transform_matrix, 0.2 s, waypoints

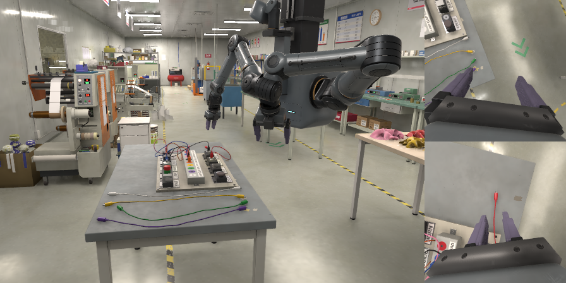R -11 -734 986, -7 -38 -92, -100 1 7, 33. L 307 182 1141, -41 -28 -87, -57 82 0, 94. Base. Camera 1100 1006 1408, -53 -81 -24, -84 54 1
right matrix: 0.014 -0.998 -0.065 -0.011 -0.926 0.012 -0.377 -0.734 0.377 0.066 -0.924 0.986; gripper: 0.033
left matrix: -0.710 -0.573 -0.410 0.307 -0.497 0.819 -0.285 0.182 0.499 0.002 -0.867 1.141; gripper: 0.094
base: 0.000 0.000 0.000

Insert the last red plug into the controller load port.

right matrix: -0.009 -0.998 -0.067 -0.014 -0.855 0.043 -0.517 -0.743 0.519 0.053 -0.853 0.958
left matrix: -0.710 -0.573 -0.410 0.307 -0.497 0.819 -0.285 0.182 0.499 0.002 -0.866 1.141
